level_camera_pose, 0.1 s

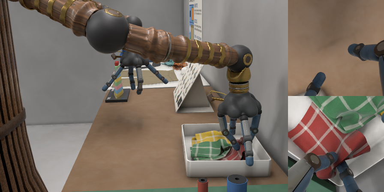R 292 438 987, 5 100 0, 100 -5 -4, 1, tips 0 -9 180, 116 0 177, 0 12 182, -116 0 177. L -52 349 1458, 0 100 0, -30 0 95, 70, tips 0 45 179, 144 0 159, 0 -45 179, -146 0 158. Base. Camera 522, -1 26 97, 100 4 0
R573609497505600500600495496001t500500500i500500500m500500500r500500500 L487587615500600500470500595070t500500500i500500500m500500500r500500500 B500500500

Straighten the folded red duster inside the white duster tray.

R573608495505600500600495496000t500528481m500457468r500500501 Li503500497m500501500r501500500
